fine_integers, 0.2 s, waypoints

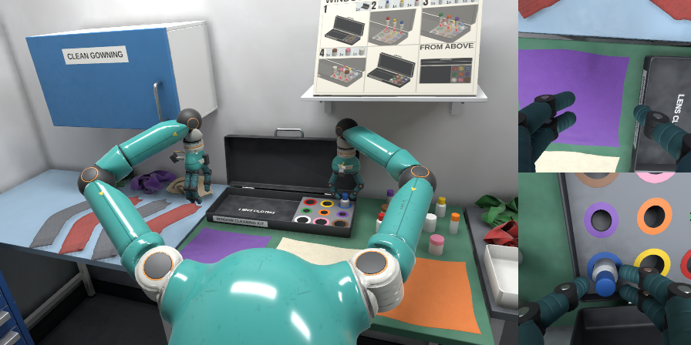R 630 -216 71, 0 1 -100, 22 98 1, 30, tips 0 -24 145, 12 23 147, -12 23 147. L 472 237 168, 0 0 -100, 98 -22 0, 59, tips 0 39 145, 12 -38 147, -12 -37 146. Base. Camera -530 -111 698, 90 14 -42, 12 -99 -8
62960,-21645,7057,-3504,-31216,-129,2961,0,-2408,14522,1151,2257,14657,-1152,2271,14666,47247,23722,16808,24497,19619,20,5918,0,3866,14509,1151,-3788,14665,-1152,-3737,14641,0,0,0

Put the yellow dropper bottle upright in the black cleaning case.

62961,-21645,7314,-3506,-31218,-131,3048,0,-2466,14529,1152,2318,14660,-1152,2362,14695,47246,23726,16807,24498,19620,22,5973,0,3894,14511,1152,-3751,14670,-1152,-3719,14648,-1,2,0
